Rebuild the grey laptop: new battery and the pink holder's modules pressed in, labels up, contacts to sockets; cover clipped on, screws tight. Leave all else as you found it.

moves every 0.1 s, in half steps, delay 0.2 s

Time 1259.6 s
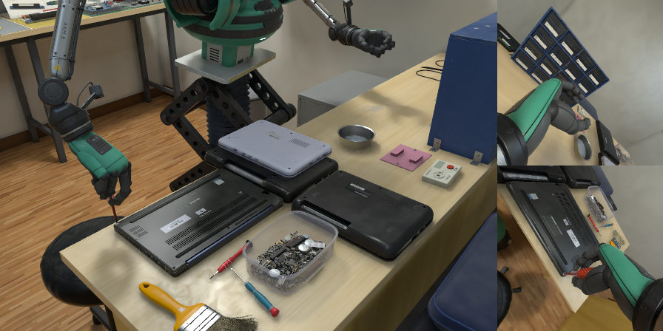C531 R429623428481598500593518469010t516533624i524558625m507556625r490543556l478542551e433505477 L590595575479500402402500521042t515482624i523425626m506425625r490460566l479461560e535562691

R496504499500550500500
R497504497500564500500
R496504499501576498500
R496506499501584498500
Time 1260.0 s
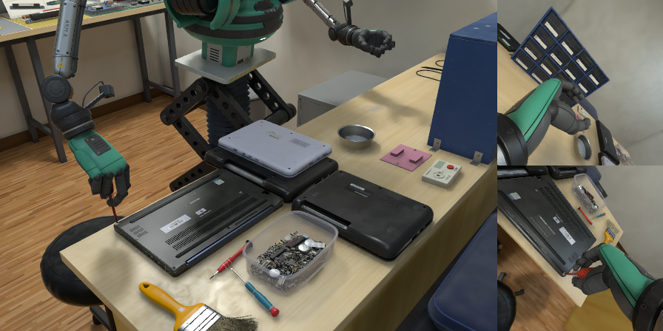C531 R429623427482598504583518448010t516533624i524558625m507556625r490543556l478542551e433503479 L590595575479500402402500521042t515482624i523425626m506425625r490460566l479461560e535562691

R496504499502584501500
R497504500502576501500
R499504502500564500500
R499504502500544500500
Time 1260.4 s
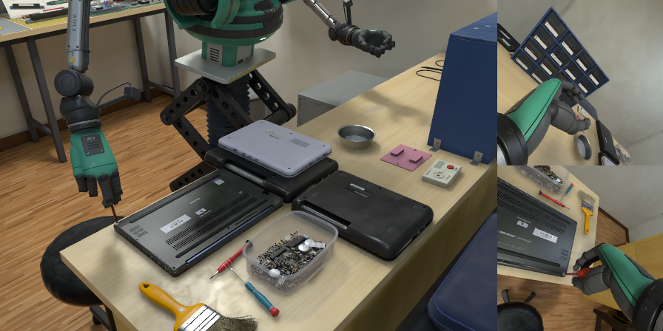C531 R428623427488598513541517411010t516532624i524558625m507556625r490543556l478542551e432500483 L590595575479500402402500521042t515482624i523425626m506425625r490460566l479461560e535562691

hold
hold
hold
R500494500
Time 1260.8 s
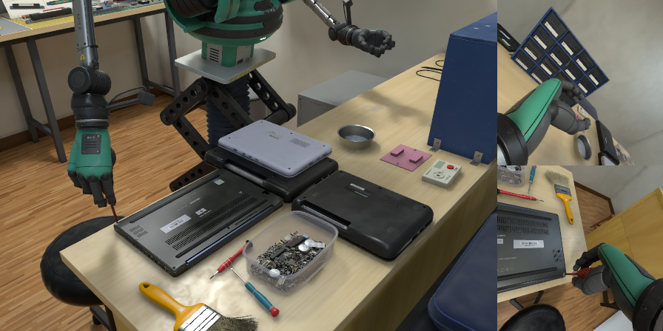C531 R428623428492598516511517402010t516532624i524558625m507556625r490543556l478542551e425501489 L590594575478500402402500522042t515482624i523425626m506425625r490460566l479461560e535562691

R500484500500494500500
R503484497500456500500e559478468
R504492498500412500500e558494457
R506500502500388500500e533514460
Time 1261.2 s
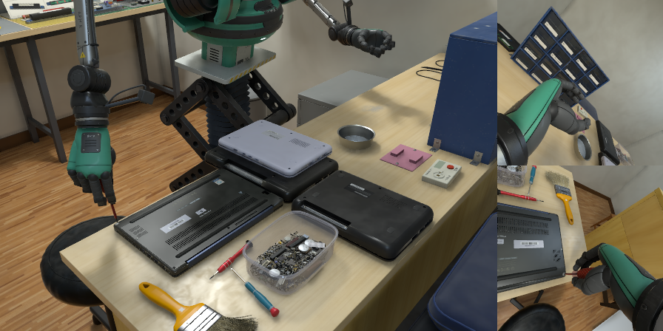C531 R428622428492598516512517402010t516533624i524558625m507556625r490543556l478542551e428499488 L590594575479500402402500521042t515482624i523425626m506425625r490460566l479461560e535562691

R503500503500384500500
R502500504501386498500
R502500504501386498500
R502500504498384499500
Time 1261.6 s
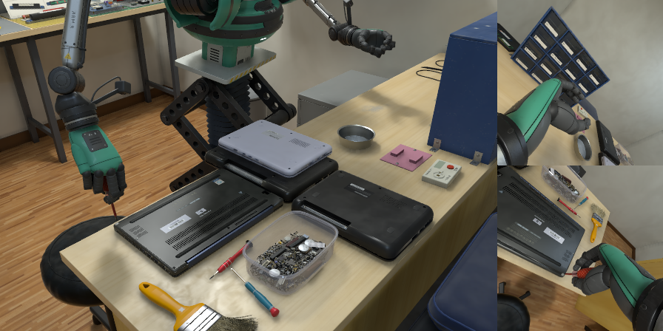C531 R429621427482598507574518435010t516533624i524558625m507556625r490543556l478542551e436500480 L590594575479500402402500521042t515482624i523425626m506425625r490460566l479461560e535562691

R502500504498384499500
R501500506500386500500
R499500507500386500500
R498500506500386500500
